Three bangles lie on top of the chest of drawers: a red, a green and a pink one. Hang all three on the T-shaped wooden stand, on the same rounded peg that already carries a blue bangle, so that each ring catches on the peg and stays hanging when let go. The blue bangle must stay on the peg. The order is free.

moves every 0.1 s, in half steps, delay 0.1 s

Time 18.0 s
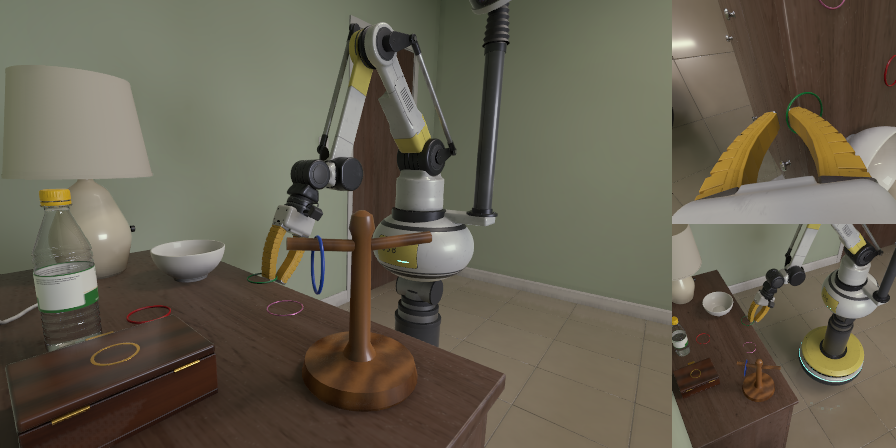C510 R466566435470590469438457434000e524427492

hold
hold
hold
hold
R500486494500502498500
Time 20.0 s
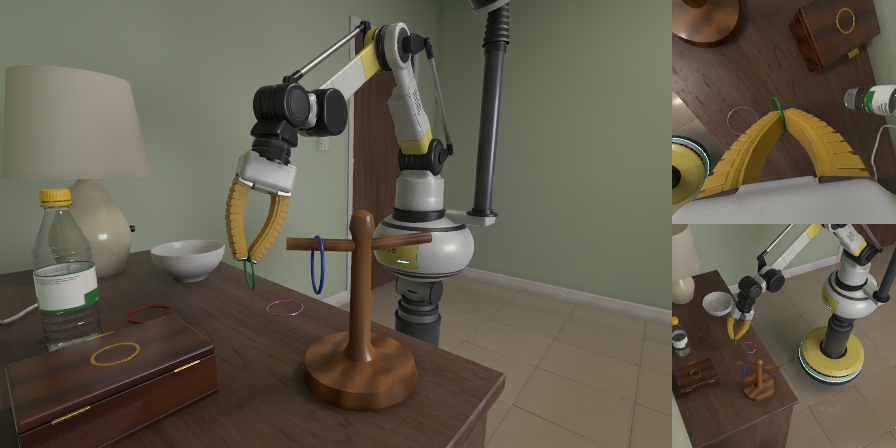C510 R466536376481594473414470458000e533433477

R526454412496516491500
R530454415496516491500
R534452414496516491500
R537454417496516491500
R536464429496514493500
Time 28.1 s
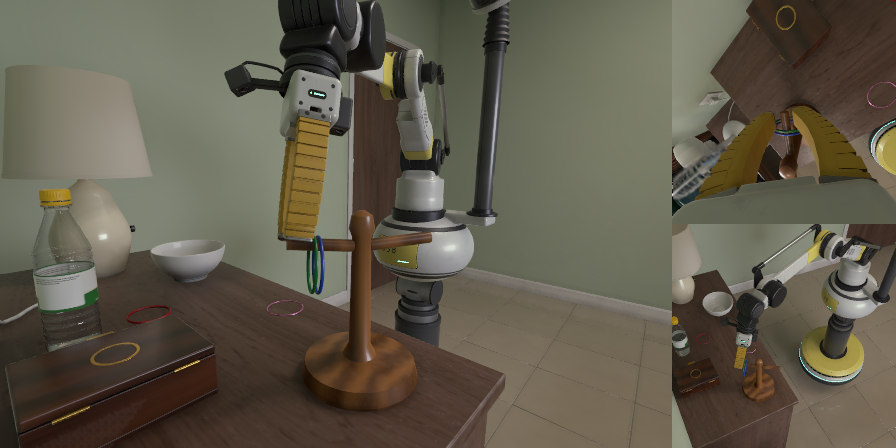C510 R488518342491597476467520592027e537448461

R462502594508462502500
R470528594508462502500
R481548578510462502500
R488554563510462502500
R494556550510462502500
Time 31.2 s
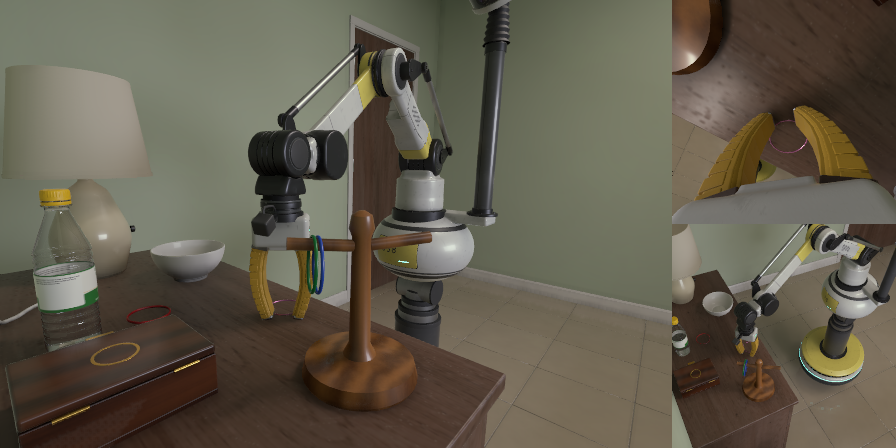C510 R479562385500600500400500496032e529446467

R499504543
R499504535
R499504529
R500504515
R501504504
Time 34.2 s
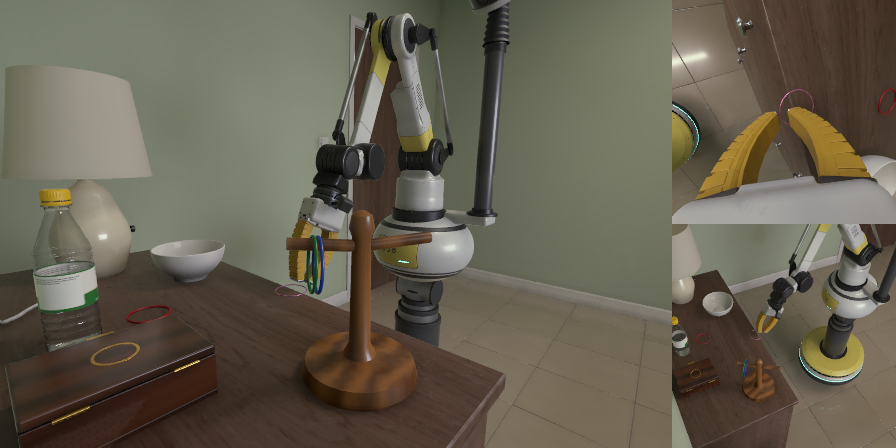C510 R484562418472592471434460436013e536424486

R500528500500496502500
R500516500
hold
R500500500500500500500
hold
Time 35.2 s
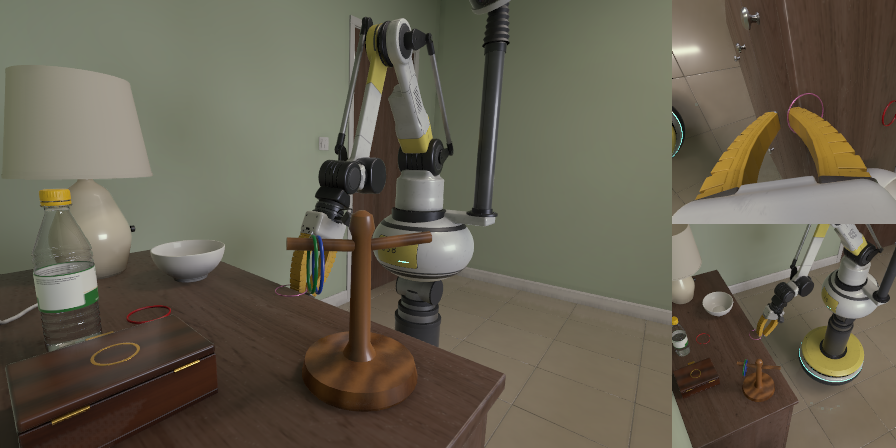C510 R484567418471591469438458434007e534427483

hold
hold
hold
R498484493500504498500
R494470484499508496500
R487460468498512493500
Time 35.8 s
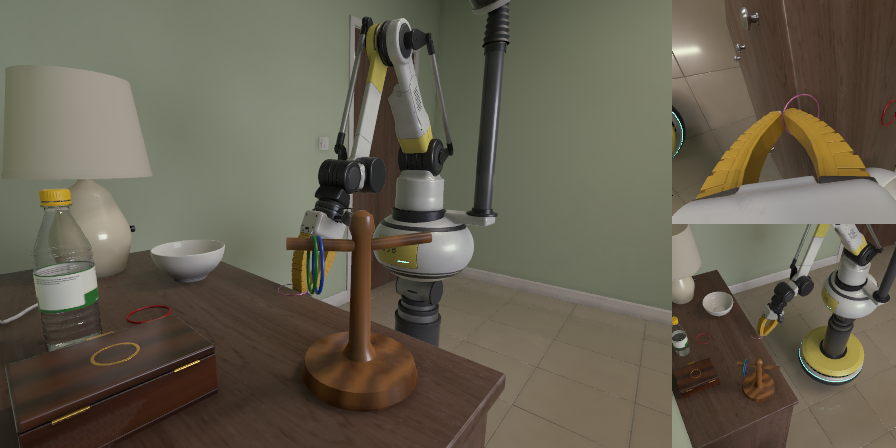C510 R483565417471591470436458436000e535425485

R482460448498516491500
R475458426499518489500
R471454410497522487500
R469452408495522486500
R474452407495522488500
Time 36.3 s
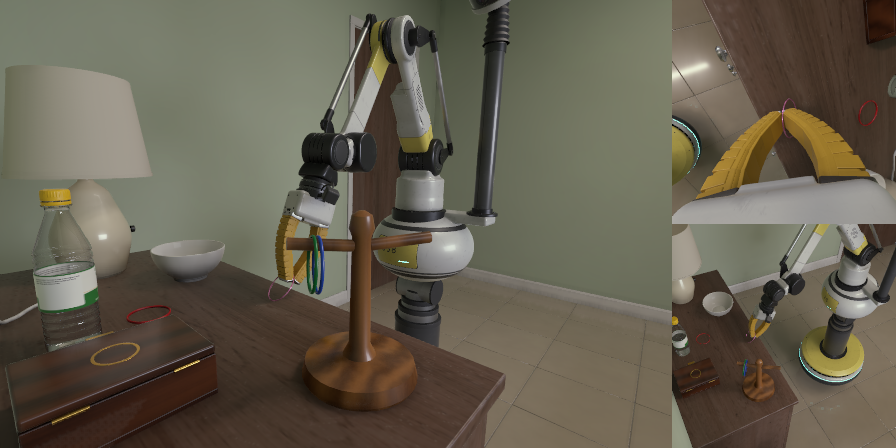C510 R477553399476593474422465448000e536426483

R479448404497520489500
R485446405497520489500
R488442406494520490500
R494442408494518490500
R501440405494516490500
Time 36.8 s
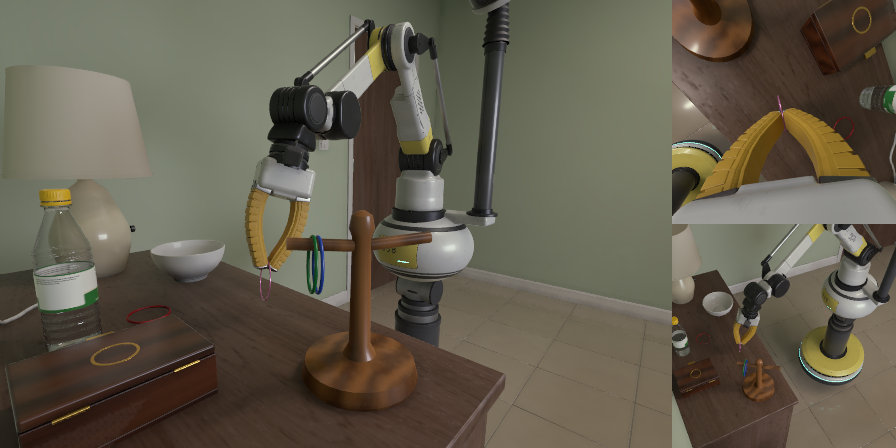C510 R473538374482595476410474465000e535434475

R507440407494514490500
R517442409494514492500
R522442411494512492500
R527452418495510495500
R530462431495506497500
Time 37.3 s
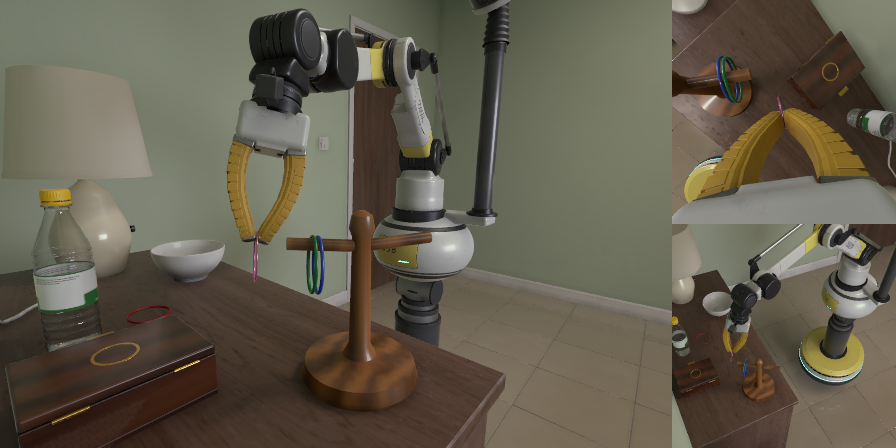C510 R477522350487596476404482477000e535448463

R527478449494504499500
R521490464496502499500
R511496480
hold
hold
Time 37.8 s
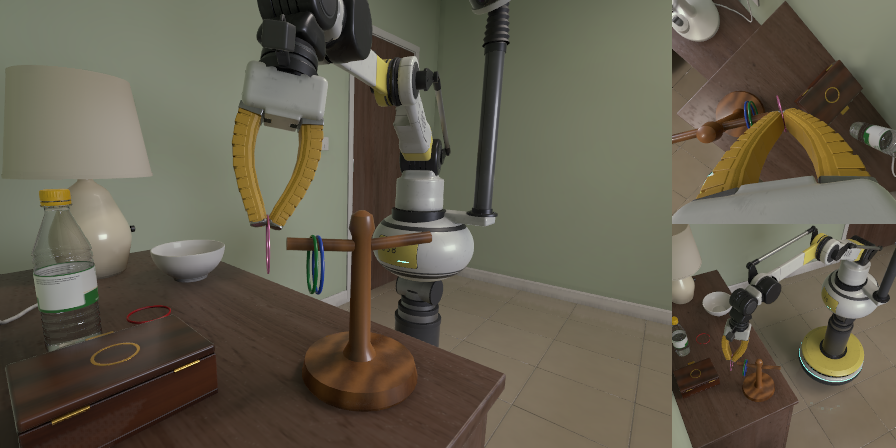C510 R482517340488596474404483480000e536455458

hold
R510502502501500494500
R521502505503498488500
R531504508503496486500
R533504508504496484500
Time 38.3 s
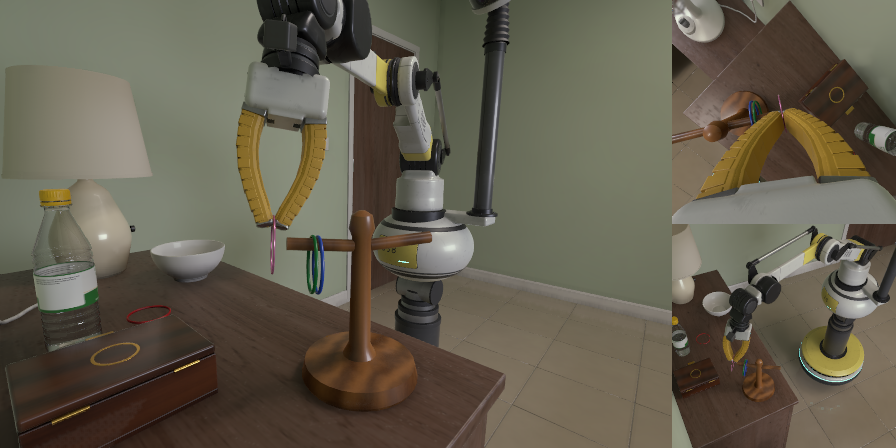C510 R485517341493597475403488479000e536455458

R531506508504498484500
R527506507503498486500
R519506505502498490500
R512504503502498492500
hold
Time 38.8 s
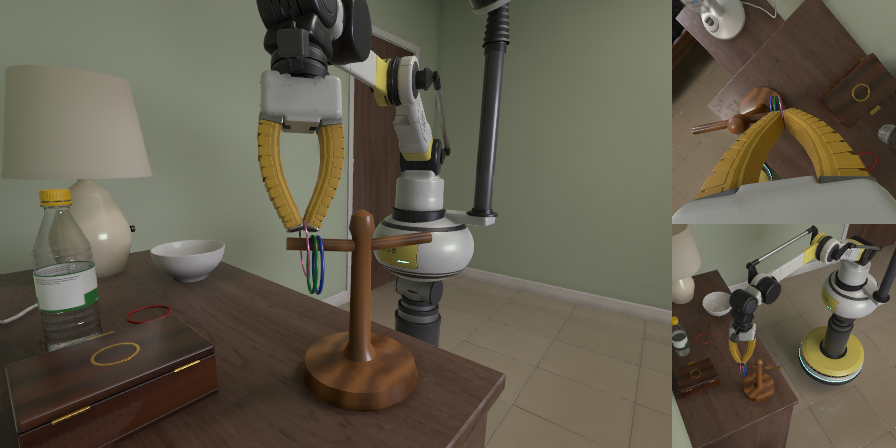C510 R492519342504597478403499477000e535455458

hold
hold
R500500500500500500510
R500500500500500500507
hold
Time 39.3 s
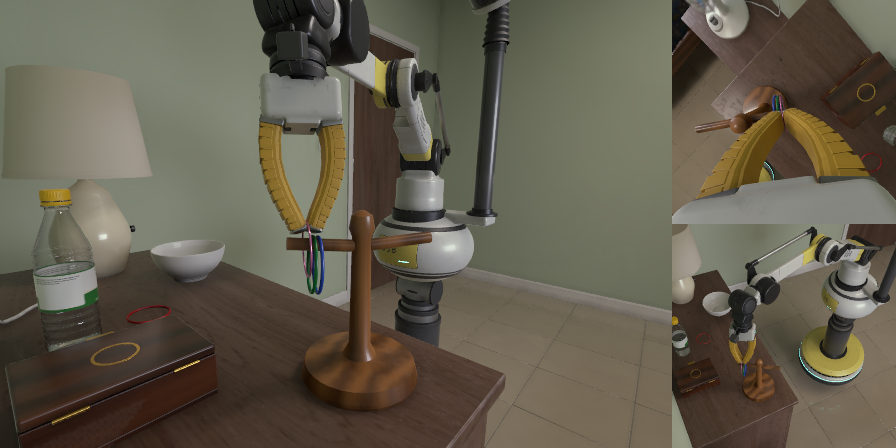C510 R492519342506597478403500477000e535456458

hold
hold
hold
hold
hold
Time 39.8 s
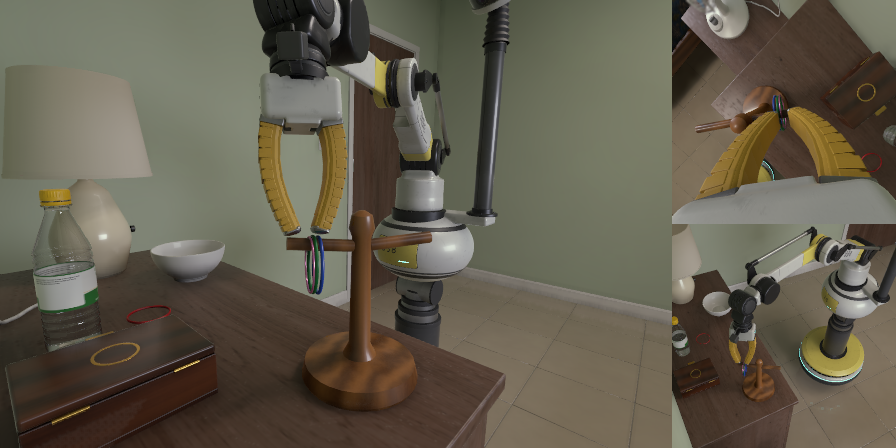C510 R492519343506597478403500477014e535456458

R484484506500506500500
R463470516498512500522
R435474527496520501500
R417490537496526501500
R409506543496530499500
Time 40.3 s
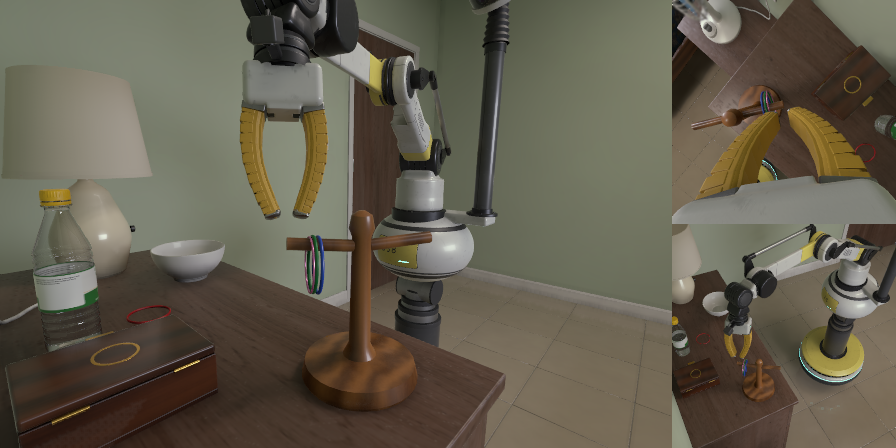C510 R482514347503597476401500488014e531452462

R408516545496532501500
R415526545496534501500
R417536545496534501500
R419548544498534501500
R421556542498534501500
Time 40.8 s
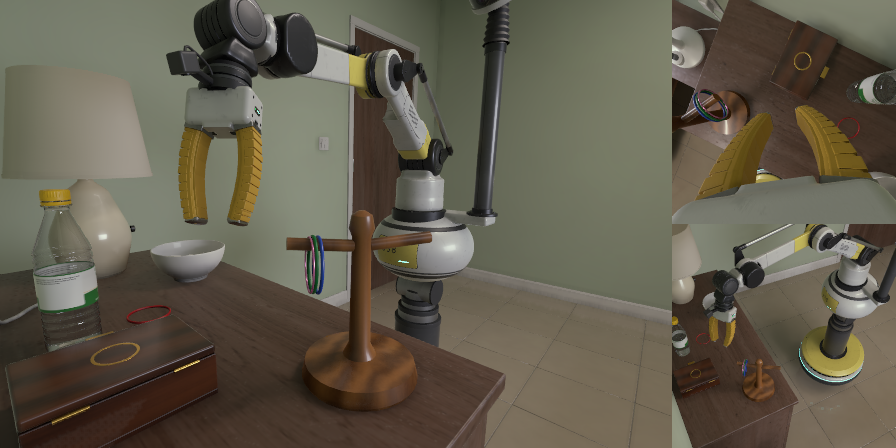C510 R459521359495596472402500518037e524449469

R423558536496532501500
R419558535495530503500
R418556531498526501500
R419554527498524501500
R417556529498520501500
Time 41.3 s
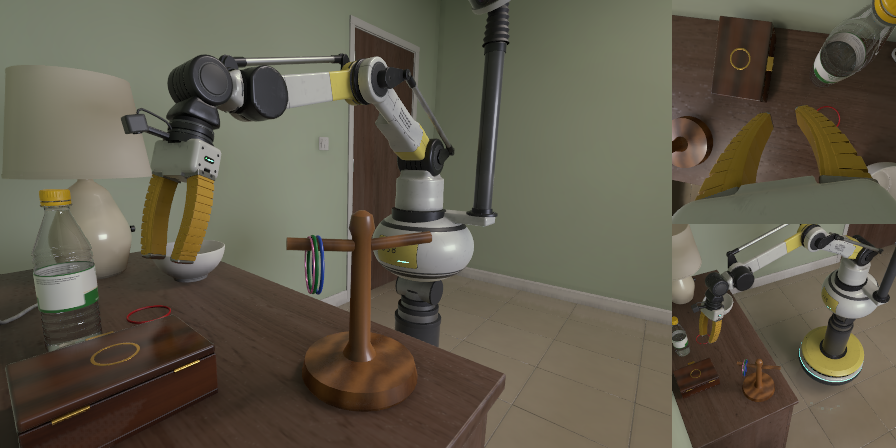C510 R437537368486595471411501545037e515457471

R421556528498516501500
R433552522500510502500
R446548517500506502500
R467542510
R482532506
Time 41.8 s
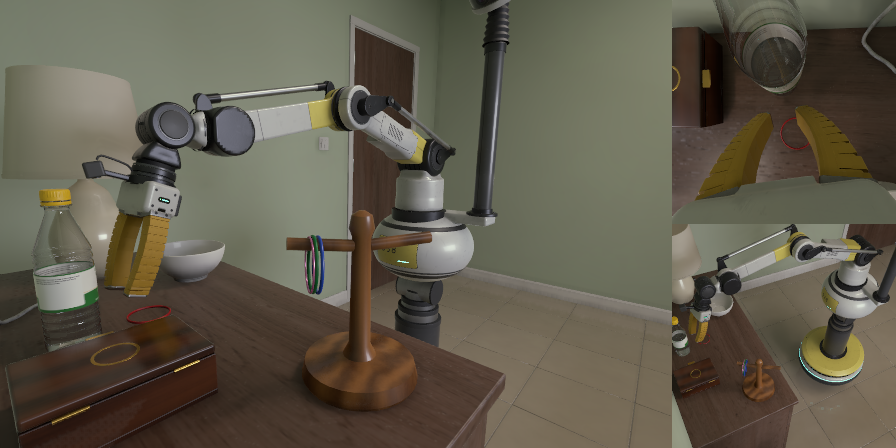C510 R419551374483594471416501554037e507472471

R493518502500500502500
R498506501
hold
hold
R500516500
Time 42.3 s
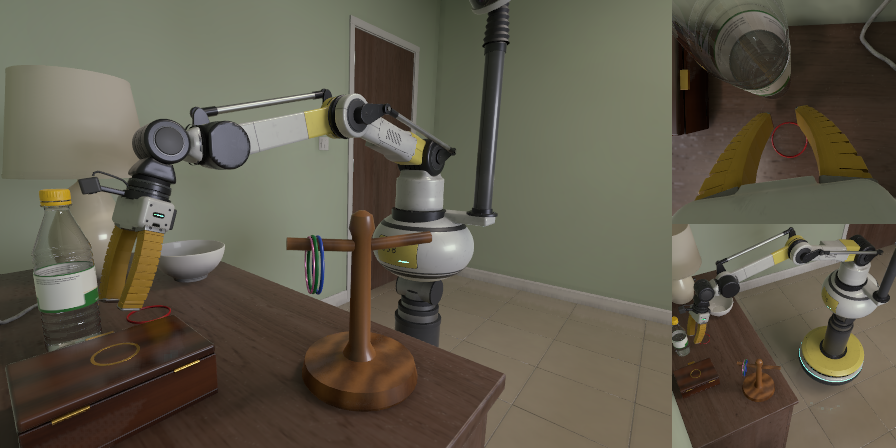C510 R417554375482594471416500554037e506473471

R500530500
R500534498
R502528500502500500500
R506518508
R514510518
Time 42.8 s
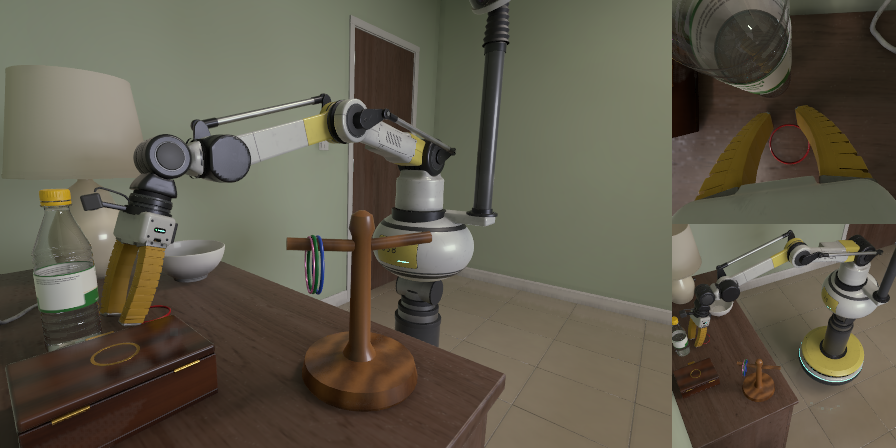C510 R418561375482594472416500554037e506475470

R523506531
R533506539502498499500
R546504549
R554504557505496497500
R554506555507494496500
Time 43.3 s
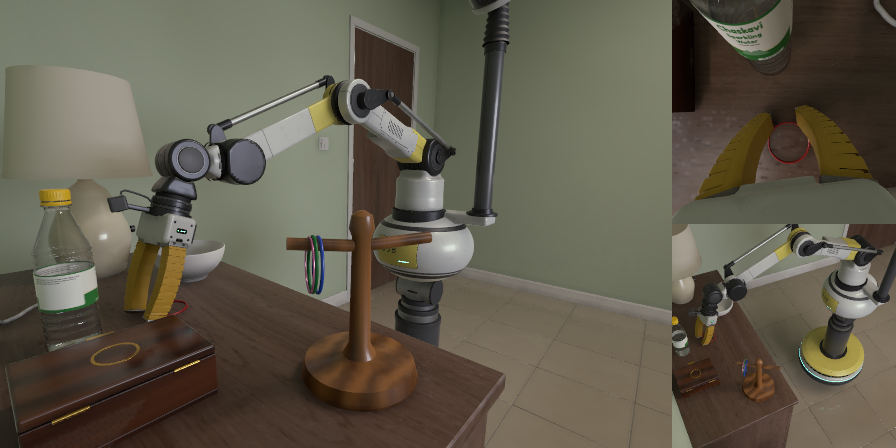C510 R426562384481594471415500553037e510458475

R555506553510494494500
R557506553510490494500
R559506554510488494500
R555506551508484494500
R557506553510480494500
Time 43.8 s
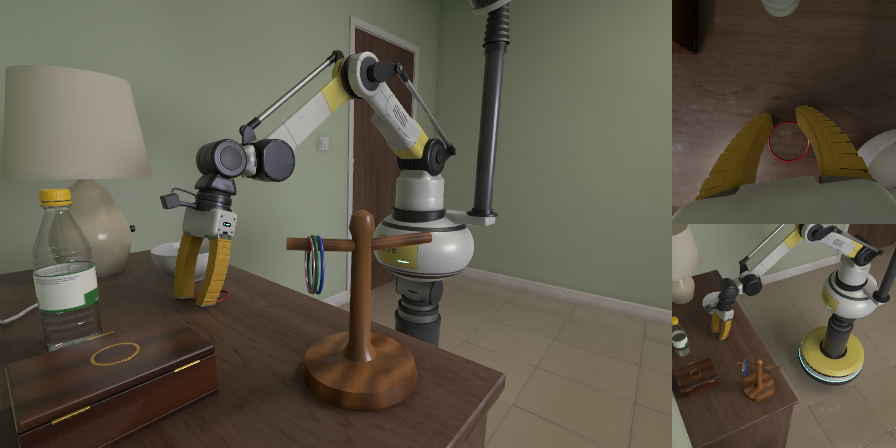C510 R440562397486596475411499546036e515445480

R556506557510476494500
R552506556509470496500
R545506561511468497500
R539506566514466495500
R527506556511470497500
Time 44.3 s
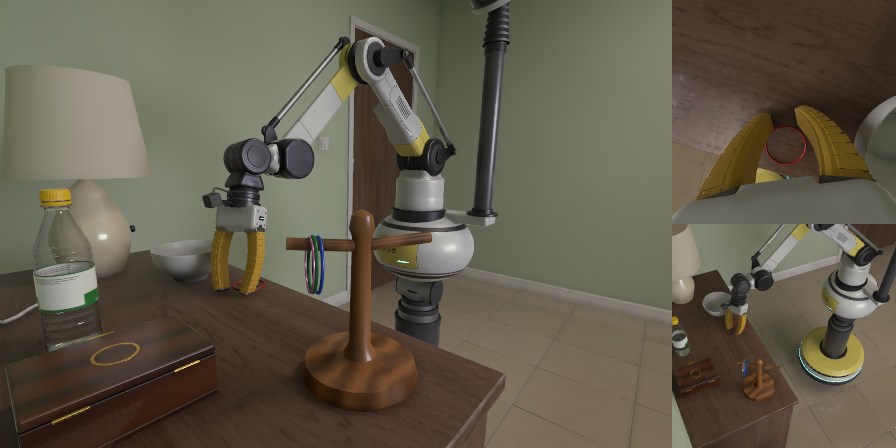C510 R454562412494597479403499523036e519436485

R519504548509476496500
R514504543509480496500
R508504533509486498500
R504504517504492499500
hold
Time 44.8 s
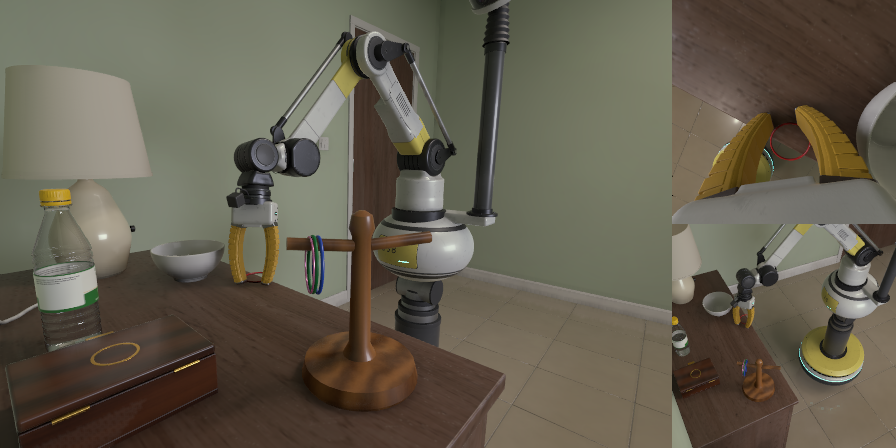C510 R458562422499599484400499504036e519433488

hold
hold
R496488499501492504500
R498474500500484510490
R504476509499476514476
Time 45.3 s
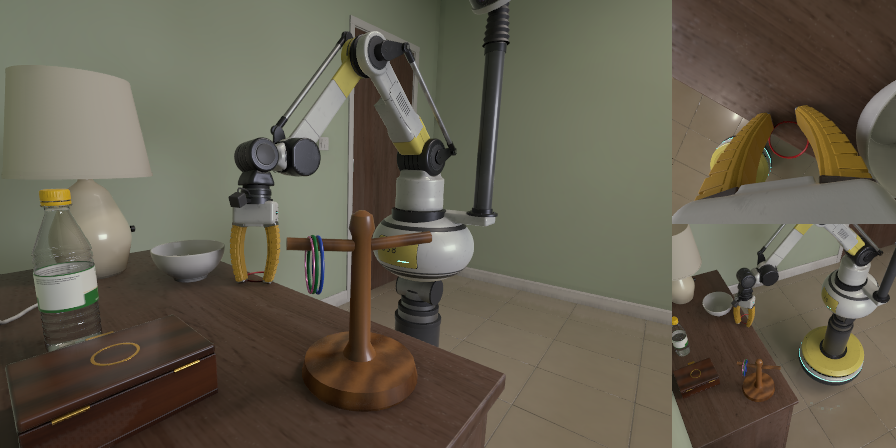C510 R458560422498599484400498499037e521431489

R509488523500470518500
R509496529499466520500
R513498532499466520500
R511500532499468520500
R511502532501468521500
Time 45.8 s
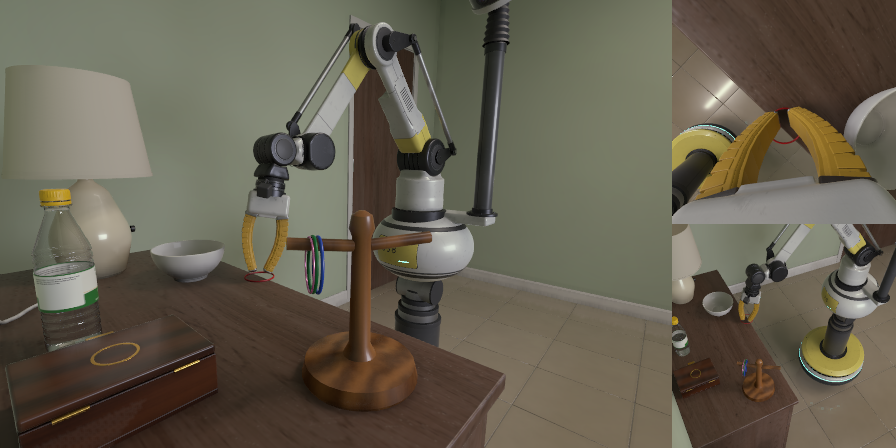C510 R461558429486597480406481471014e526424494

R511502532501468519500
R511504530500468518500
R510508527499468520500
R507512520499468520500
R503522511500470518500
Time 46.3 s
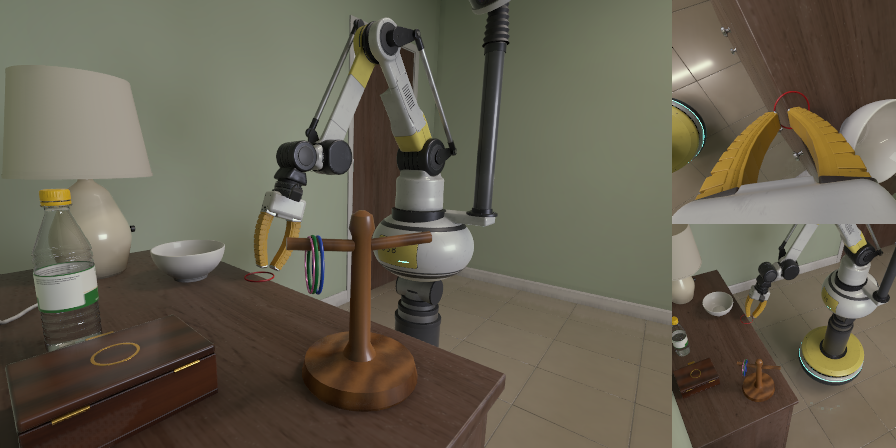C510 R463559437475593474424464445014e528422497

R501532504500474515500
R500534500502484509500
R500528500
R500516500
hold
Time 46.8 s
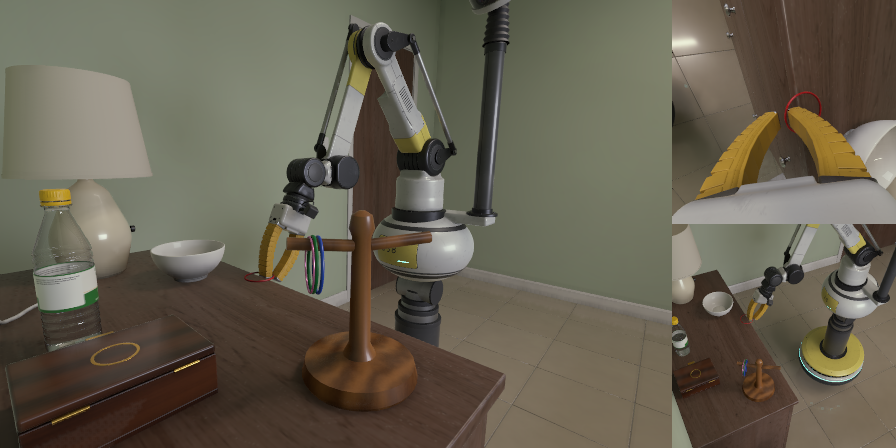C510 R464567438470590469438457434014e523427494

hold
R500500500500500500487
hold
hold
hold
hold
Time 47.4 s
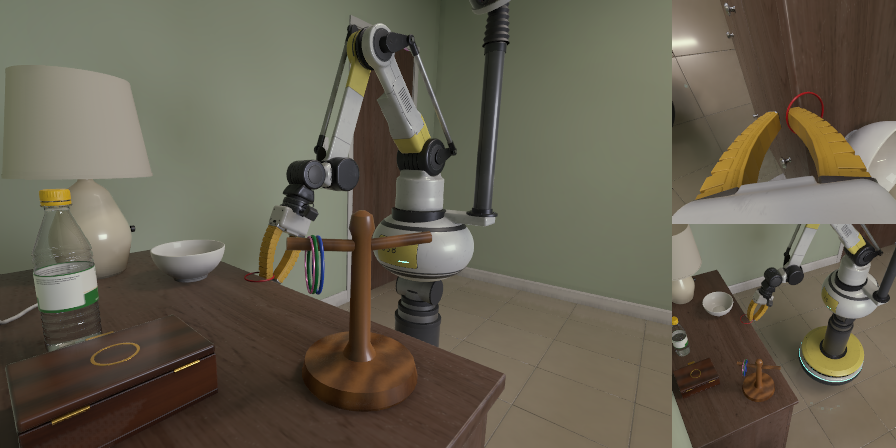C510 R464567438471591469438458434000e523427493

hold
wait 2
R500486494500502498500
R498472483500504498500
R496466466500504498500
R493464445499506496500
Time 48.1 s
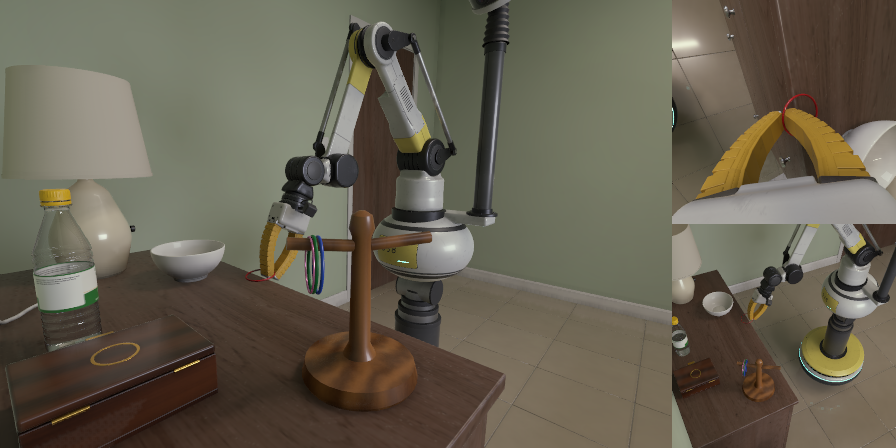C510 R463563435471591470436459435000e526424494

R494464424500508494500
R498464411500512492500
R502464402499512489500
R506464403497512489500
R509462405497514489500
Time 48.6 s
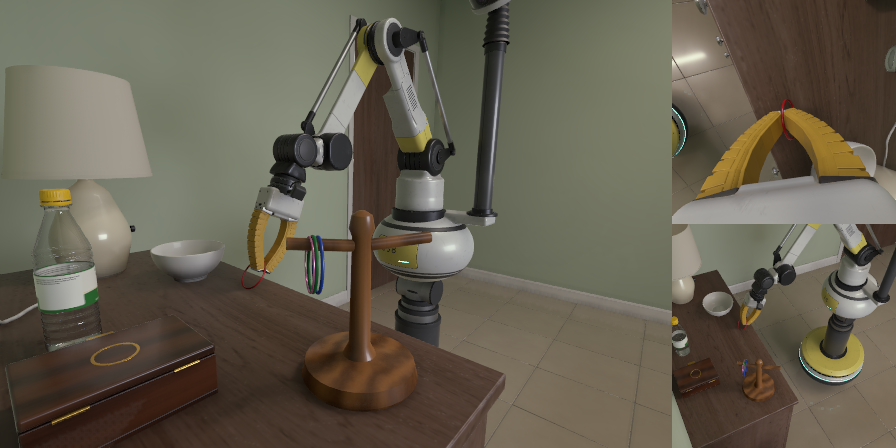C510 R463553413476593474427465441000e531425489

R511462406497514489500
R514460404497514487500
R515458409495514486500
R517456409493516486500
R518456410493514486500
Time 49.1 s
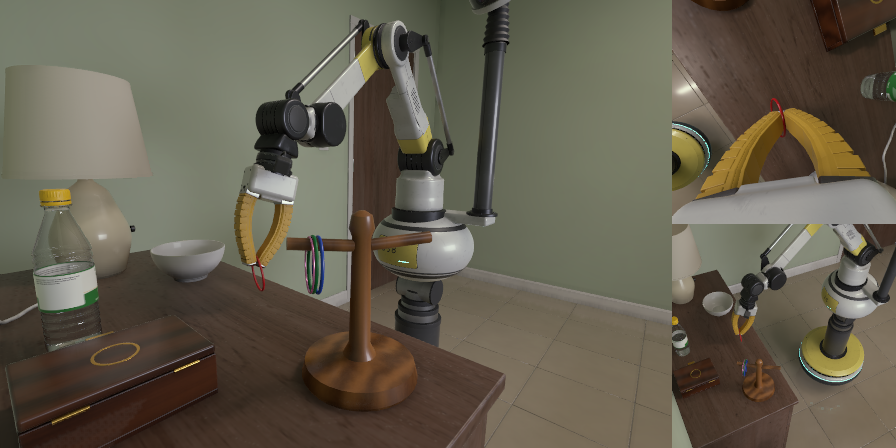C510 R466542388484596475416474453000e532430481

R521454408494514484500
R523452409494514484500
R524452411494514484500
R526452412494514484500
R528452412493514486500
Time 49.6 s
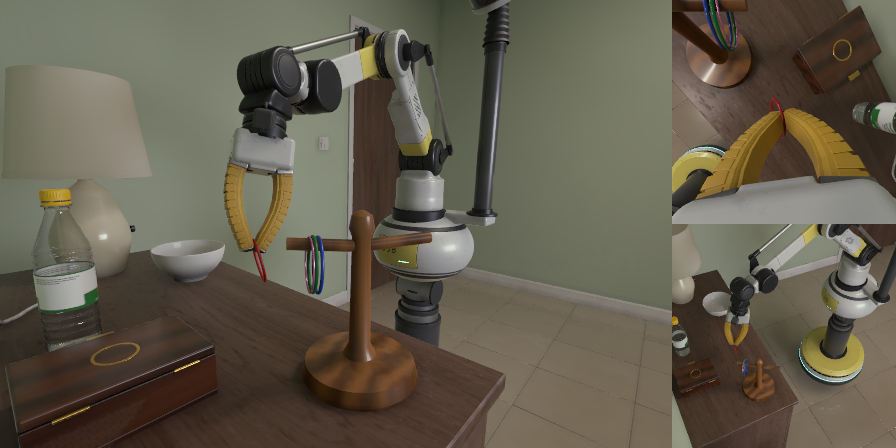C510 R472529364495596473407486466000e531440471

R529456417491514485500
R530460423491512487500
R527470435492510490500
R525482451494506492500
R519490466495504495500
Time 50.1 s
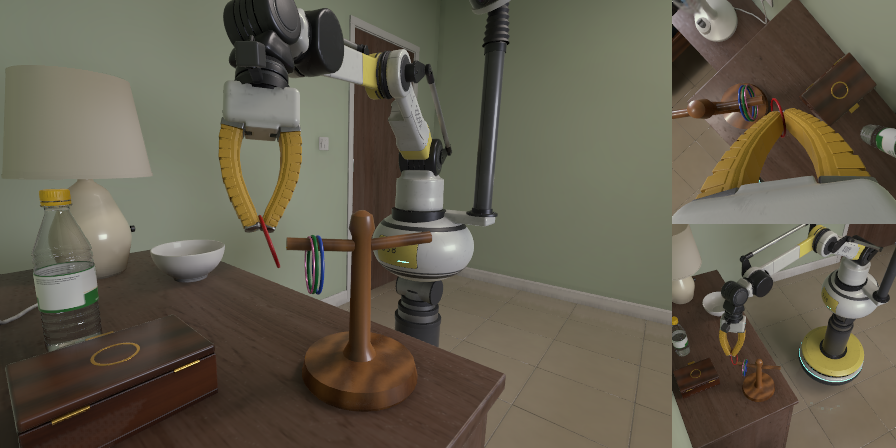C510 R480518344503595469403495476000e531454461

R509496482
hold
hold
hold
R508502502500502506500
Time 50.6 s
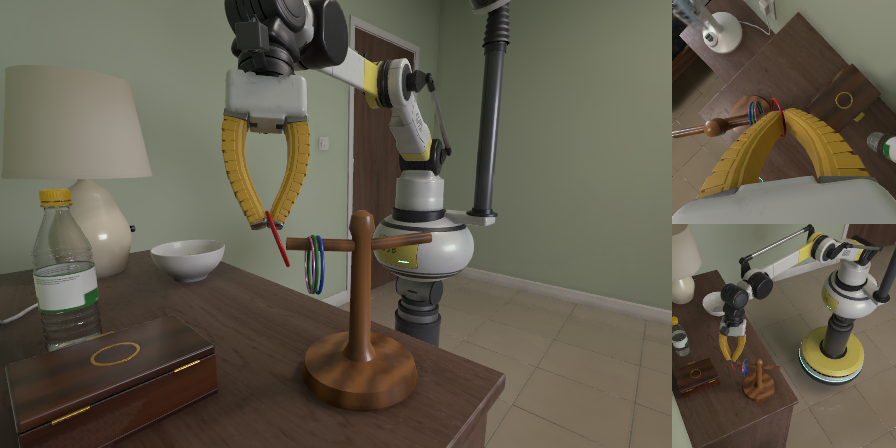C510 R482517340504595468403496478000e531456460

R517502504503504513500
R527500507505506522500
R527500507506506524500
R526502504505506522500
R522502503503506519500
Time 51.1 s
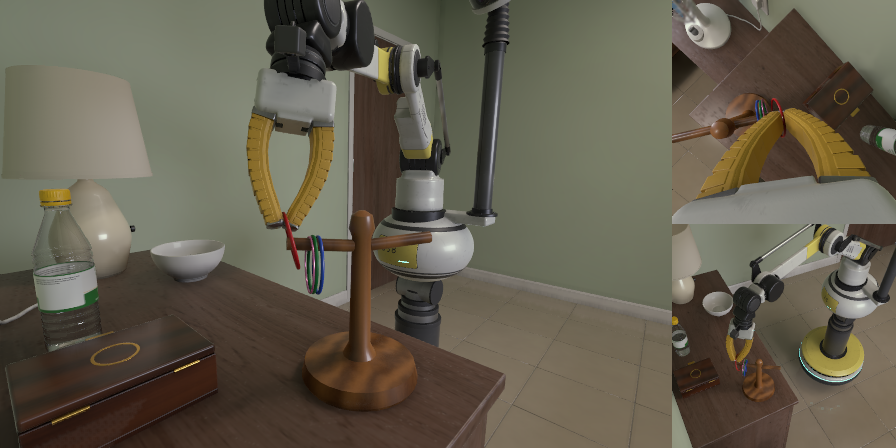C510 R487518342488595470403482481000e540445463

R516502504502504515500
R510500502504502509500
hold
hold
hold
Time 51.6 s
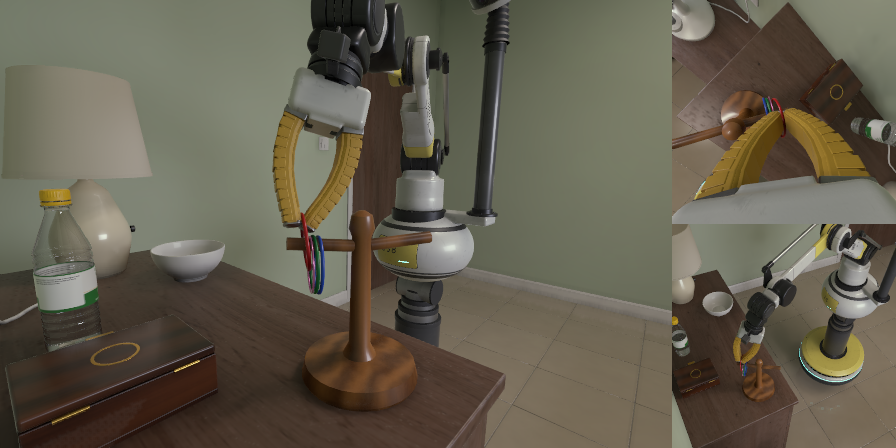C510 R490518342479594473405474483000e543443463

hold
R500500500500500500510
R500500500500500500507
hold
hold
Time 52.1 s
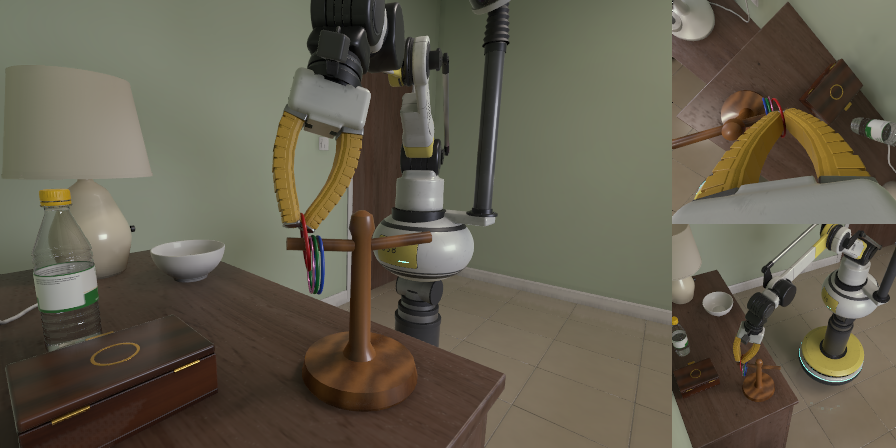C510 R490518342479594473405474483000e543443463

hold
hold
hold
hold
hold
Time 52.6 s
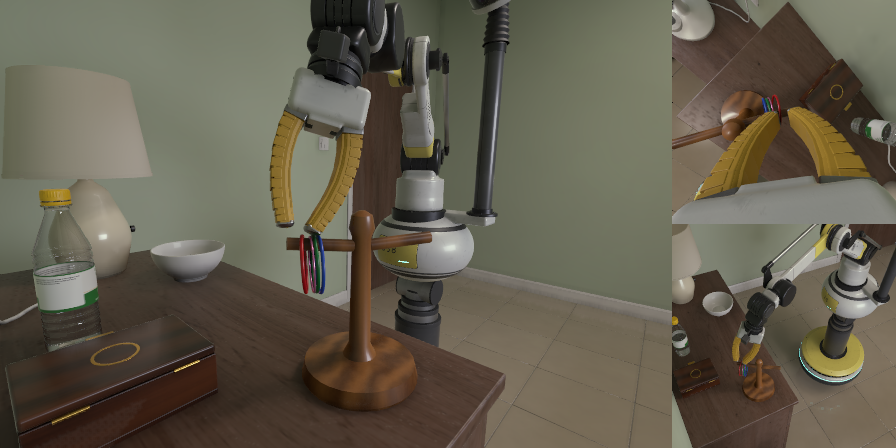C510 R490518342479594473405474483014e543443463

hold
hold
hold
hold
hold
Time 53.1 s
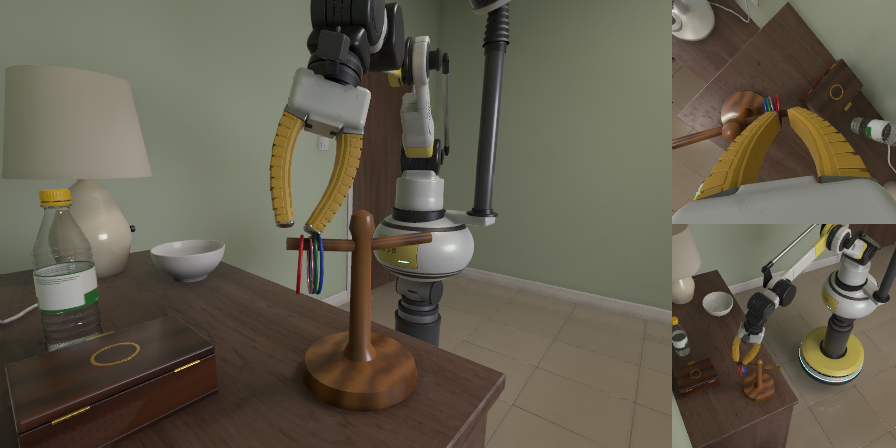C510 R490518342479594473405474483014e543443463

hold
hold
hold
R504478507
R507454514500500500536
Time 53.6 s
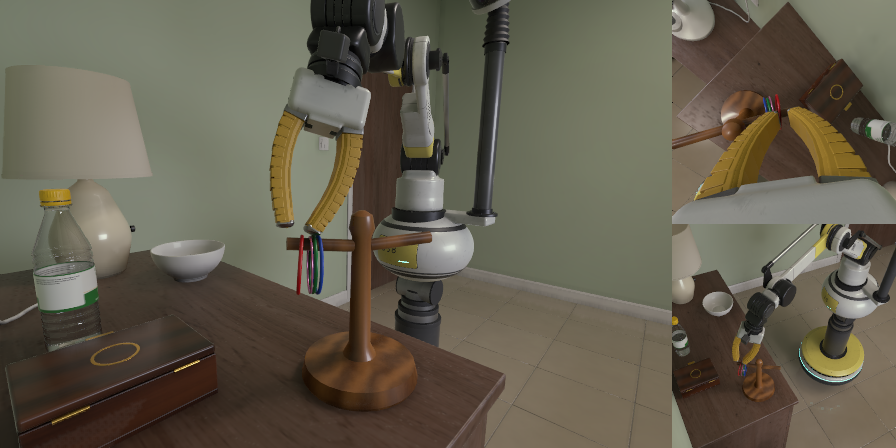C510 R490518342479594473405474483014e543442464

R511430523
R510420525
R510426525
R507442520
R504470509
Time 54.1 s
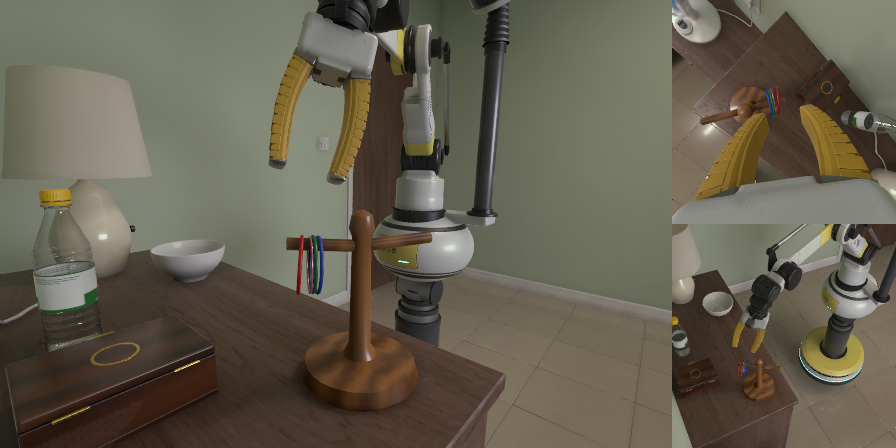C510 R493499348479594473405474483051e546433471

R501492502
hold
R500500500
hold
hold
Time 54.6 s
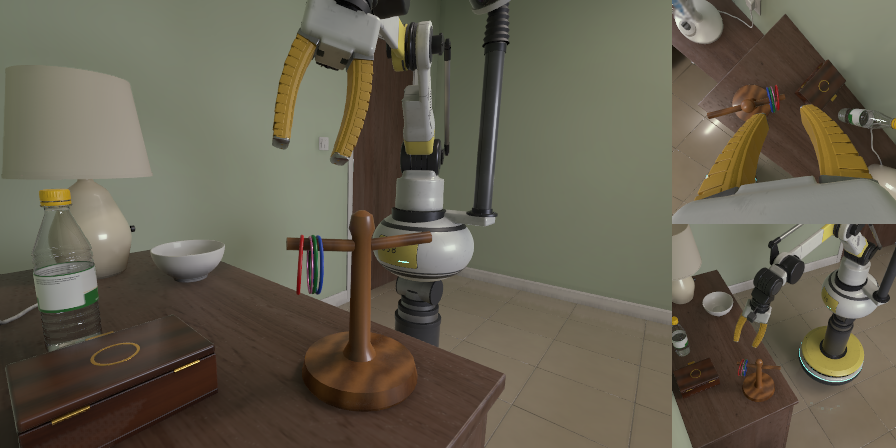C510 R493497349479594473405474483051e546432471

hold
hold
hold
hold
hold
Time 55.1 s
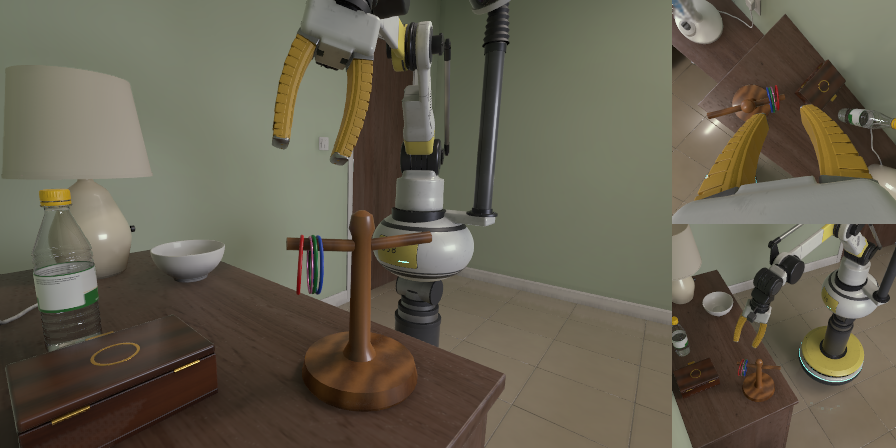C510 R493497349479594473405474483051e546432471

done
